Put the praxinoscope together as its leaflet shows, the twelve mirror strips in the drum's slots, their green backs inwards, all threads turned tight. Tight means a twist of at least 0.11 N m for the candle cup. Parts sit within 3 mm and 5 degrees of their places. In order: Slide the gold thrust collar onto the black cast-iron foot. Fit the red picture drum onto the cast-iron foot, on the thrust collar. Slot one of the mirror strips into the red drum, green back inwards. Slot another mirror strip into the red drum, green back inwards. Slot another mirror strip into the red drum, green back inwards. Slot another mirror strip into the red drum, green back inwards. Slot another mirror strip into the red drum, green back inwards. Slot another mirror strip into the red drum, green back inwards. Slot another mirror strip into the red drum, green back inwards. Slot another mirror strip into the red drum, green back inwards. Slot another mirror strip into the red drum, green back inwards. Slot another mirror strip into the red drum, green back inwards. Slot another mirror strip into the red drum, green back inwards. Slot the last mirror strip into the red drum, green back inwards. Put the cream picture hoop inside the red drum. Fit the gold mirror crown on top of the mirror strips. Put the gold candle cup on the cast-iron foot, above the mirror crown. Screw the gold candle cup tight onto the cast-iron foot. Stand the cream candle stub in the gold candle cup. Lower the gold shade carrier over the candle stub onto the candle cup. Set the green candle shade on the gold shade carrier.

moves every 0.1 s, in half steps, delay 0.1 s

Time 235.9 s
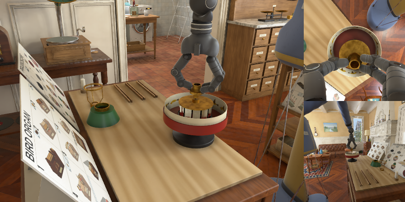C525 R532577438500600501599500485027t500474658i515524660m485524660e530435532

R503498497500400500500
R502496498500398500500e522468483
R502498498500400500500
R505496497500400500500e523470481
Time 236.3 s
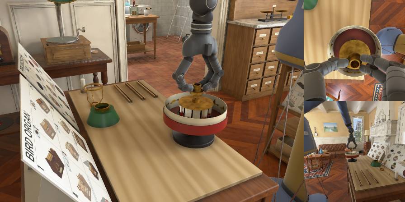C525 R532577438500600501582499557027t500474658i515524660m485524660e535427528

R504498499498400500500
R502498498498400500500e525470479
R502498498500400500500
R505496497500400502500
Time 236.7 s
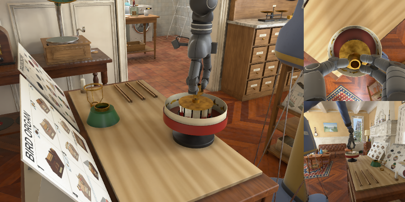C525 R532577438500600501521499598027t500474658i515524660m485524660e541420523

R505496497500400500500e528474476
R504498501500400500500
R504498501500400500500e531474472
R504498499500400500500
